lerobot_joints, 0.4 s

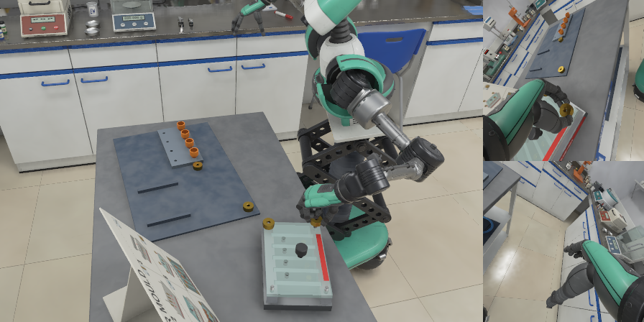R joints 15 79 39 137 86 -99 40, 390 -308 207, 0 0 -100, 100 0 0, 96, tips 15 -12 123, 21 106 124, 4 106 125, -13 107 122, -28 104 102. L joints 130 133 -87 95 108 -98 -61, 206 617 87, 0 0 -100, -88 48 0, 21, tips 15 -28 124, 24 -63 125, 7 -64 125, -10 -40 59, -19 -35 58. Torso joints 162. Base. Camera 398 1369 844, 0 -79 -61, -100 -2 3
{"right_j1.pos": 15.4, "right_j2.pos": 79.2, "right_j3.pos": 38.6, "right_j4.pos": 137.2, "right_j5.pos": 86.1, "right_j6.pos": -98.6, "right_j7.pos": 40.4, "right_grip.pos": 100, "right_thumb_x.pos": 15.0, "right_thumb_y.pos": -12.0, "right_thumb_z.pos": 123.1, "right_index_x.pos": 21.1, "right_index_y.pos": 105.6, "right_index_z.pos": 124.2, "right_middle_x.pos": 4.0, "right_middle_y.pos": 106.3, "right_middle_z.pos": 125.3, "right_ring_x.pos": -12.5, "right_ring_y.pos": 106.7, "right_ring_z.pos": 121.6, "right_little_x.pos": -28.1, "right_little_y.pos": 104.4, "right_little_z.pos": 102.2, "left_j1.pos": 130.4, "left_j2.pos": 133.2, "left_j3.pos": -87.4, "left_j4.pos": 94.6, "left_j5.pos": 107.7, "left_j6.pos": -98.1, "left_j7.pos": -61.5, "left_grip.pos": 22, "left_thumb_x.pos": 15.3, "left_thumb_y.pos": -27.9, "left_thumb_z.pos": 124.5, "left_index_x.pos": 23.9, "left_index_y.pos": -63.0, "left_index_z.pos": 125.3, "left_middle_x.pos": 6.6, "left_middle_y.pos": -64.2, "left_middle_z.pos": 125.3, "left_ring_x.pos": -9.8, "left_ring_y.pos": -40.2, "left_ring_z.pos": 59.2, "left_little_x.pos": -19.0, "left_little_y.pos": -35.0, "left_little_z.pos": 58.4, "t1.pos": 161.6, "forward.pos": 0.0, "left.pos": 0.0, "turn_left.pos": 0.0}

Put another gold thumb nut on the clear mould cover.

{"right_j1.pos": 15.4, "right_j2.pos": 79.2, "right_j3.pos": 38.6, "right_j4.pos": 137.2, "right_j5.pos": 86.1, "right_j6.pos": -98.6, "right_j7.pos": 40.4, "right_grip.pos": 100, "right_thumb_x.pos": 14.9, "right_thumb_y.pos": -12.0, "right_thumb_z.pos": 123.1, "right_index_x.pos": 21.1, "right_index_y.pos": 105.6, "right_index_z.pos": 124.3, "right_middle_x.pos": 3.9, "right_middle_y.pos": 106.3, "right_middle_z.pos": 125.3, "right_ring_x.pos": -12.6, "right_ring_y.pos": 106.7, "right_ring_z.pos": 121.6, "right_little_x.pos": -28.1, "right_little_y.pos": 104.3, "right_little_z.pos": 102.2, "left_j1.pos": 130.4, "left_j2.pos": 133.5, "left_j3.pos": -88.1, "left_j4.pos": 94.7, "left_j5.pos": 107.5, "left_j6.pos": -97.5, "left_j7.pos": -61.9, "left_grip.pos": 6, "left_thumb_x.pos": 16.3, "left_thumb_y.pos": -40.9, "left_thumb_z.pos": 121.3, "left_index_x.pos": 22.8, "left_index_y.pos": -56.9, "left_index_z.pos": 124.0, "left_middle_x.pos": 6.3, "left_middle_y.pos": -58.0, "left_middle_z.pos": 123.0, "left_ring_x.pos": -10.0, "left_ring_y.pos": -40.3, "left_ring_z.pos": 58.6, "left_little_x.pos": -17.8, "left_little_y.pos": -35.2, "left_little_z.pos": 58.9, "t1.pos": 161.7, "forward.pos": 0.0, "left.pos": 0.0, "turn_left.pos": 0.0}
